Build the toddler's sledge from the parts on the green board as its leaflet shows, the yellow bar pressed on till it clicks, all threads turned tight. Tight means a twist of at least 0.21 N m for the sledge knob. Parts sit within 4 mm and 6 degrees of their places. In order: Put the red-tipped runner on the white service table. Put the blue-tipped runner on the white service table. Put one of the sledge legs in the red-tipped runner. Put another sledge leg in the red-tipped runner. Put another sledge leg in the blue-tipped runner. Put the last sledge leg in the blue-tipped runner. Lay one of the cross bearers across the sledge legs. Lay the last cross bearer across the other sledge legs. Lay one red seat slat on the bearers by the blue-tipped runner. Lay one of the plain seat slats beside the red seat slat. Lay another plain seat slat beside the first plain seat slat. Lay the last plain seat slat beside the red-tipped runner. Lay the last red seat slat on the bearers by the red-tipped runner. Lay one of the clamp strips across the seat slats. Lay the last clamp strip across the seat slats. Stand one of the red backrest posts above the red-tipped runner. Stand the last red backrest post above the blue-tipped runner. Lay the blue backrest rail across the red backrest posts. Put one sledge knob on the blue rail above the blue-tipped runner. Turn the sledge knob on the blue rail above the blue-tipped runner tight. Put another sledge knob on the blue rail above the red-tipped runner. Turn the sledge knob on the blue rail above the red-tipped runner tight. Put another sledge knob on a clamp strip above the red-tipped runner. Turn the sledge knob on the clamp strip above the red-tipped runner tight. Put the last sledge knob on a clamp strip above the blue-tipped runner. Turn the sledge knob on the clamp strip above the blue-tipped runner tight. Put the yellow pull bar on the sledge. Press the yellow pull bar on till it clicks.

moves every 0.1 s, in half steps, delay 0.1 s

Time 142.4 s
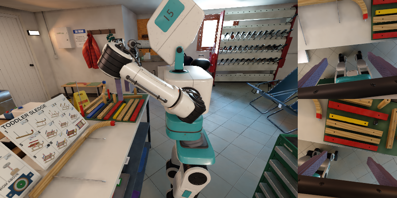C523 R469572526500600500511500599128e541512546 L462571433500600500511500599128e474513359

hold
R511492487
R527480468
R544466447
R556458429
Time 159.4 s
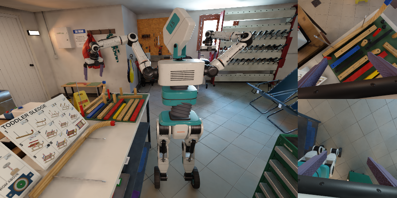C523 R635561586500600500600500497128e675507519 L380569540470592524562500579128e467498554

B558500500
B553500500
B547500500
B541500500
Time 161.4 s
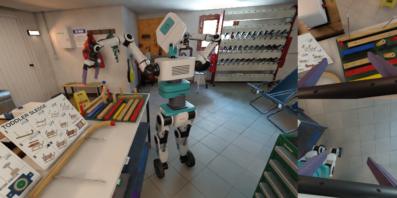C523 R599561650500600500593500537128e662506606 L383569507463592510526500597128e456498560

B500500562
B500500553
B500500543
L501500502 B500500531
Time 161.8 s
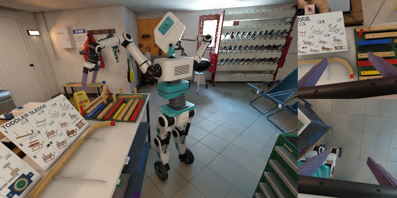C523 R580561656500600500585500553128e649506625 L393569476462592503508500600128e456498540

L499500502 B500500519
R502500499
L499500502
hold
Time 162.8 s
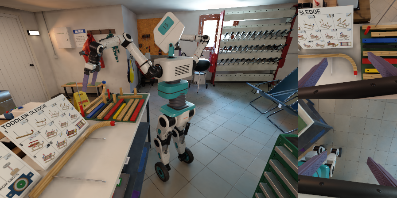C523 R575561657500600500582500557128e644507630 L397569469462592501503500600128e456498534

L511572458501504512500e489504457
L514584451500504516464e468522451
L514590444500504516500e454538446
L514592444500504516484e448554437
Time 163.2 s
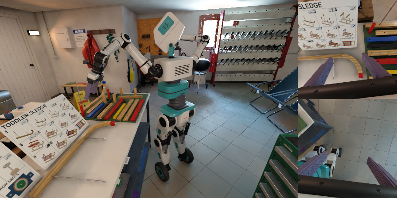C523 R575561657500600500582500557128e644507630 L399584460454588503506499600086e453500525

L516592444500504516500e446566432
L518592443500506516484e449576427
L516590444501506518500e456588421
L514590444501504518485e470590419
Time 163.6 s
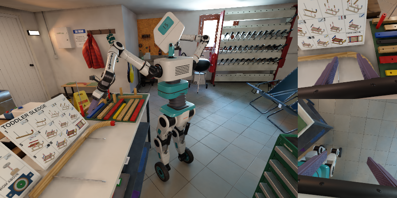C523 R575561657500600500582500557128e644507630 L402604447443582506510499599053e441514510

L517588446500504516500e479598421
L515584448500504516491e491596426
L511568458500502515500e499580442
L509548473501502510500e500564463
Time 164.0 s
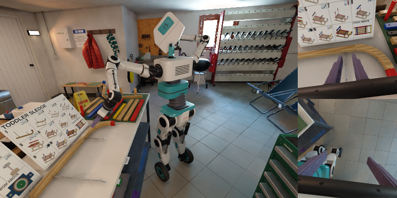C523 R575561657500600500582500557128e644507630 L406624435433574510514500599029e436536492

L507524486e500536484
hold
hold
hold
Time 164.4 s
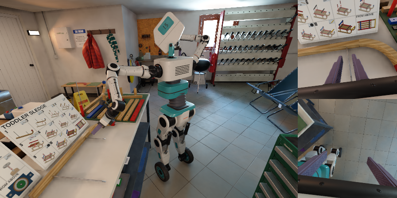C523 R575561657500600500582500557128e644507630 L407631431430571511515500599029e436545486

L490522503500498500500
L480544503
L474554505500498500500
L474552505
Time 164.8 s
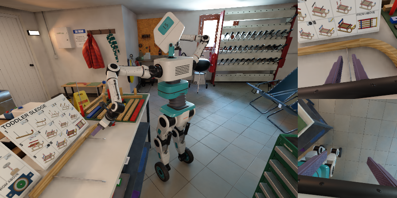C523 R575561657500600500582500557128e644507630 L404637432430571510514500599029e436547485

L478540504500498500500
L482526503
L484520502
L486516502
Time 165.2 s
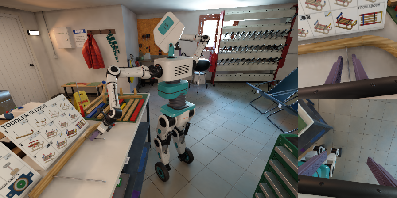C523 R575561657500600500582500557128e644507630 L400645433430570510513500599029e437550484

L490510503
hold
hold
L500498500500500500471
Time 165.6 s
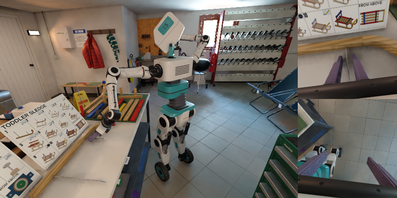C523 R575561657500600500582500557128e644507630 L398647433430571509513500599029e437550483

hold
hold
hold
hold
L500500500
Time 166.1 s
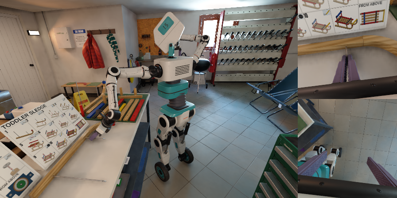C523 R575561657500600500582500557128e644507630 L398647433430571509513500599006e437550483

hold
hold
L530496496497500490500
L563490489497500480500
L583486486497500474500
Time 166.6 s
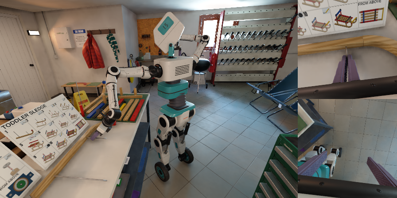C523 R575561657500600500582500557128e644507630 L404646432435575509514500599005e436549484

L588484487496500470500
L590482486496500468500
L591482486496502468500
L591482486496502468500
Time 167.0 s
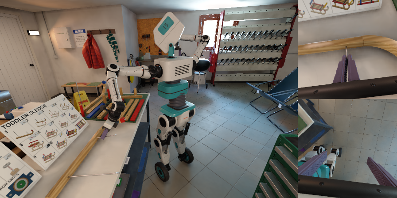C523 R575561657500600500582500557128e644507630 L422642430452587507514500599005e436546487

L590482486495500466500
L586482487493500465500
L582482488493500465500
L575482488495500464500
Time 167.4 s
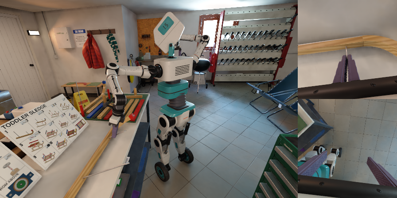C523 R575561657500600500582500557128e644507630 L441639427477597504516500599005e434545490

L567484488495502466500
L558486491495502466500
L550486493493500467500
L540486495493500465500
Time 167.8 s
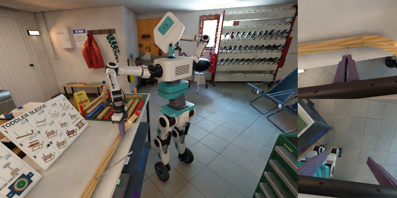C523 R575561657500600500582500557128e644507630 L456635424504600500516500599005e433545492

L530488496493500465500
L510490497493500467500
L492490500495500466500
L480492503495502466500
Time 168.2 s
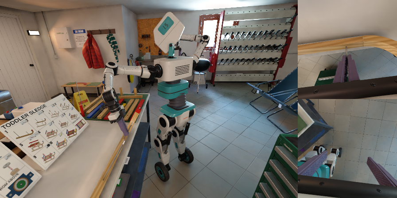C523 R575561657500600500582500557128e644507630 L460633424535594494516500599005e430545498

L478494504496502468500
L483496505497500472500
L485496504498500478500
L486498504499500480500
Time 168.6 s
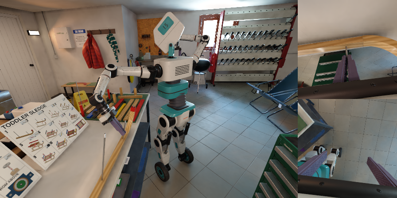C523 R575561657500600500582500557128e644507630 L456632424554584491516500599005e429548500

L486500504499502480500
L484500502498502478500
L486498502499500480500e500534494
L492498502e499524496
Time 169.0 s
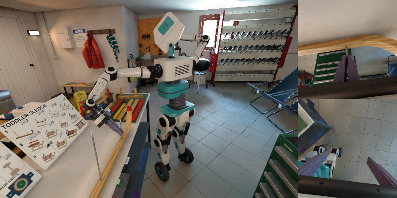C523 R575561657500600500582500557128e644507630 L453632425567573488517500599005e429553499

hold
hold
hold
L500498500501502498500
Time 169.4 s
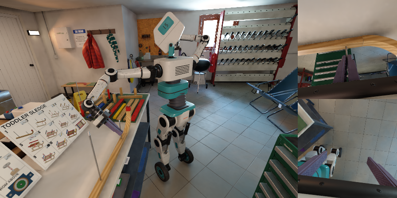C523 R575561657500600500582500557128e644507630 L452632425569572488517500599005e429556499

hold
L500500500499500498525
hold
hold
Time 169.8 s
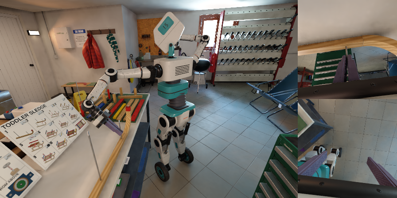C523 R575561657500600500582500557128e644507630 L452633425570571488517500599005e429556498

hold
hold
hold
L492490502
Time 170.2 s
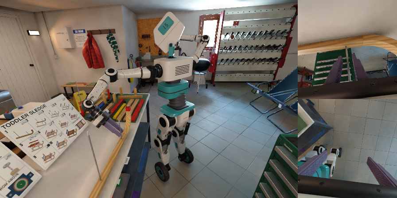C523 R575561657500600500582500557128e644507630 L452632425570571488517500599030e429556498

L479468506e493510514
L465450507e493514520
L458442507e496506509
L460444506
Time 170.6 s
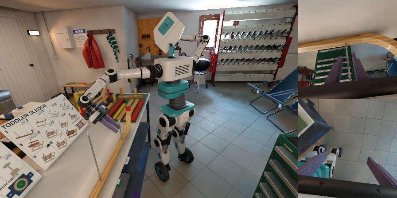C523 R575561657500600500582500557128e644507630 L447624426570571488517500599030e428558501

L466452505
L476466504
L490486503
hold
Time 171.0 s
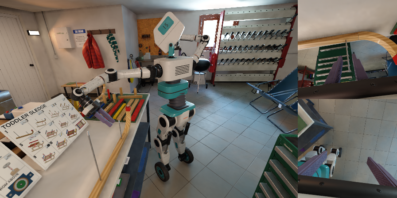C523 R575561657500600500582500557128e644506630 L440615427570571488517500599030e428557501

hold
hold
L500486500500500500505
L500474500500500500510
L500472500
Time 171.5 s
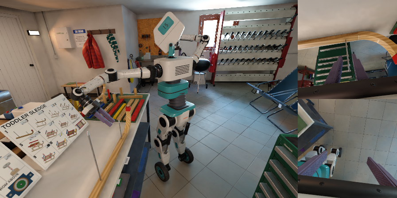C523 R575561657500600500582500557128e644506630 L440614427570571488517500599030e428557501

L500474500
hold
L500496500
hold
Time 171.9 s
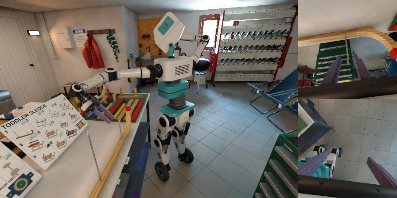C523 R575561657500600500582500557128e644506630 L440609427570571488517500599040e428556502

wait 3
B500500496
B500500486
B500500472
L499500502 B500500459
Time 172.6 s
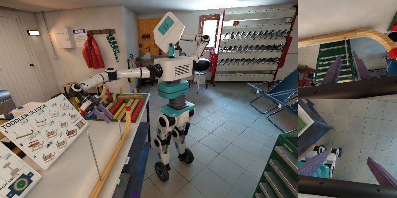C523 R577561657500600500583500555128e646506629 L438609429569571487519500598040e427556504

R502500499 L497500505 B500500447
R502500499 B500500438
B500500433
B500500430
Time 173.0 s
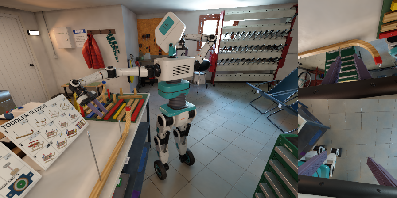C523 R594561652500600500591500542128e657507614 L420609450567571476534500594040e422556525

R502500499 L500500500 B500500431
B500500435
R500500500 B500500442
B500500451
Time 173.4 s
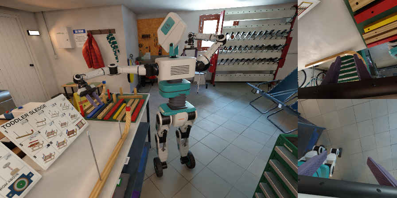C523 R617561641500600500598500519128e671507587 L401609485559571461555500584040e421556561

B500500463
R499500501 L500500497 B500500476
hold
L500500497
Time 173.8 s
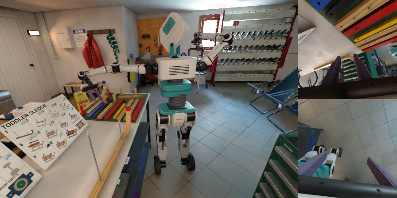C523 R626561635500600500600500510128e674507578 L396609501555571455563500578040e422556572

hold
hold
R500500500 L500500500
hold
hold
